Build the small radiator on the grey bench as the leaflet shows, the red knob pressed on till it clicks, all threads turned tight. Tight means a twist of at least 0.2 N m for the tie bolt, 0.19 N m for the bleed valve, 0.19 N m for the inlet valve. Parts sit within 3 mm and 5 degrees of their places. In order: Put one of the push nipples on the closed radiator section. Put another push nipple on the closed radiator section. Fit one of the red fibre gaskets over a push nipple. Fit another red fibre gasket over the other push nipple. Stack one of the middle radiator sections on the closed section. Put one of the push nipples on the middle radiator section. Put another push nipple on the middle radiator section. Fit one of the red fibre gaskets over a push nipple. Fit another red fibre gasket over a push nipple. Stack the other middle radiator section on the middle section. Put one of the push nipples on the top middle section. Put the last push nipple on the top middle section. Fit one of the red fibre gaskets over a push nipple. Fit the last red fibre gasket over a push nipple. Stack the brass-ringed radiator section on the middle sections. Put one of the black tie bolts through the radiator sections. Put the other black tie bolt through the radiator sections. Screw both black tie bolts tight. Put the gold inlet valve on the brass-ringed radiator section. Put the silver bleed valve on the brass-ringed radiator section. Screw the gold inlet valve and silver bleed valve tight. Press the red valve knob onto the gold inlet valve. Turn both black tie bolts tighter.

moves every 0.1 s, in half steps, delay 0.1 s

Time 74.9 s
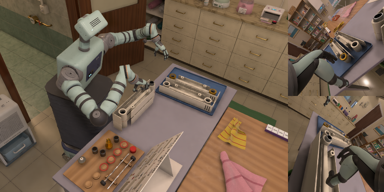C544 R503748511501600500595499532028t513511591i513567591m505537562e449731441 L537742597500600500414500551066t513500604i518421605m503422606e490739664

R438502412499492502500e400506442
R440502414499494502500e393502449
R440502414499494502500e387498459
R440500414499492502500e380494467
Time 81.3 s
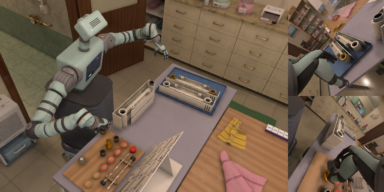C544 R457756444499600499580501559017t514518591i514558592m505538554e374743429 L537742597500600500414500551066t513500604i518421605m503422606e490739664

R553460587503496497500e572454477
R555462588503494499500e581456481
R556466586501494498500e594466487
R549488575e586494497
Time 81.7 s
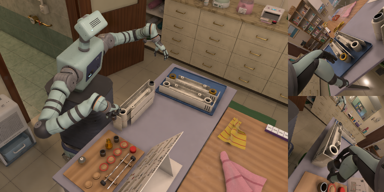C544 R469748463499600499578501562017t514518591i514558592m505538553e390732424 L537742597500600500414500551066t513500604i518421605m503422606e490739664

R539508563503498499500
R521508537
R504502512501498496500
hold
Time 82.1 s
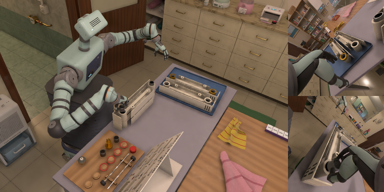C544 R478748476499600499577501564017t514518591i514558592m505538553e405731424 L537742597500600500414500551066t513500604i518421605m503422606e490739664

hold
R502500501
R506504500
R504510501
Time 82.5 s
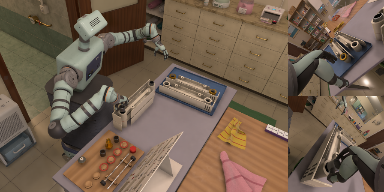C544 R478748476501600500577500564017t514518591i514558592m505538553e405732424 L537742597500600500414500551066t513500604i518421605m503422606e490739664

R500514500
R498516499
R496516501
R497514501
